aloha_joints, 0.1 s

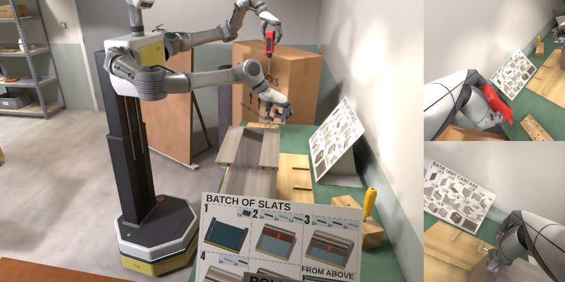R joints 74 55 -69 90 64 -58 54, 800 -221 1041, -1 12 -99, 100 8 0, 12, tips 16 31 122, 18 71 124, 6 47 79, -10 43 71. L joints 71 69 -33 111 79 -92 45, 652 288 1257, -1 -4 -100, -98 18 0, 35, tips 14 -25 134, 19 -77 135, 5 -76 135, -13 -64 130. Torso joints 859. Base. Camera 975 -1311 1509, -34 82 -45, 93 37 -3
[1.246, 1.202, -0.567, 1.938, 1.371, -1.607, 0.780, 0.34, 0.014, -0.025, 0.134, 0.019, -0.077, 0.135, 0.005, -0.076, 0.135, -0.013, -0.064, 0.130, 1.297, 0.966, -1.200, 1.564, 1.121, -1.011, 0.941, 0.11, 0.016, 0.031, 0.122, 0.018, 0.071, 0.124, 0.006, 0.047, 0.079, -0.010, 0.043, 0.071, 0.859, 0.000, 0.000, 0.000]

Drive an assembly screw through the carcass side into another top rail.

[1.246, 1.202, -0.568, 1.939, 1.370, -1.606, 0.780, 0.19, 0.014, -0.075, 0.110, 0.021, -0.043, 0.122, 0.005, -0.056, 0.127, -0.013, -0.067, 0.131, 1.345, 0.972, -1.201, 1.565, 1.162, -1.043, 0.936, 0.12, 0.017, 0.031, 0.122, 0.018, 0.071, 0.124, 0.006, 0.047, 0.080, -0.010, 0.043, 0.071, 0.860, 0.000, 0.000, 0.000]
